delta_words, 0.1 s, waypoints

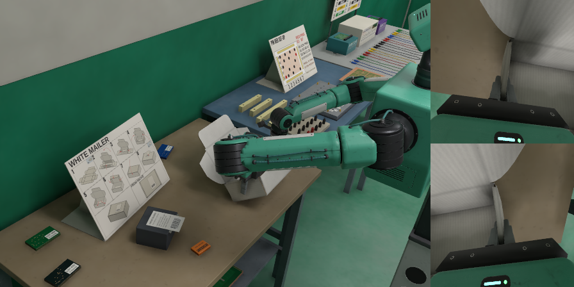R 340 1078 1650, 0 100 1, 54 0 84, 8. L 209 1077 1443, -1 100 1, 55 0 84, 8. Base. Camera 1152, 5 52 85, 100 -9 0

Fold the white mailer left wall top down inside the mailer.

R right 0 tipaway 0 close 8 L left 1 down 3 near 1 tipaway 0 close 8 B500500500
